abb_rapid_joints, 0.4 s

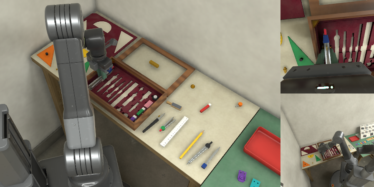R joints -83 39 95 -3 46 50, 191 452 32, 3 1 -100, 57 -82 1, 17. Torso joints 370. Base. Camera 109 -518 1148, 16 59 -79, 97 -25 0
MoveAbsJ [-82.7,38.7,94.6,-2.6,45.6,49.5], vmax, fine, tool0;
g_MoveTo 17.1;
Set_torso [370.1];
Set_base [0.0,0.0,0.0];

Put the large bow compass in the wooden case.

MoveAbsJ [-82.1,39.6,94.0,-1.1,45.7,48.1], vmax, fine, tool0;
g_MoveTo 0.0;
Set_base [-0.2,0.1,0.0];
